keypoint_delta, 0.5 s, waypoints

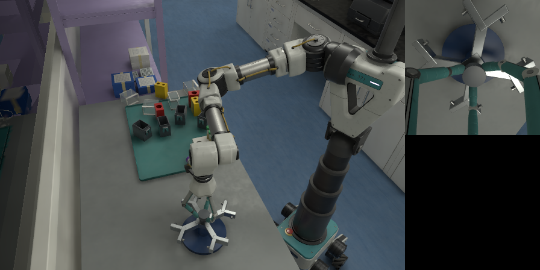R 10 928 625, 1 100 -1, 99 -1 14, 32, tips 0 -20 198, 22 11 199, -20 12 199. Base. Camera 1054, 1 66 75, 100 -1 0

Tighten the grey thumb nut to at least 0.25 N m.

R501498500517501558484501442t500537484i450474473m548472473
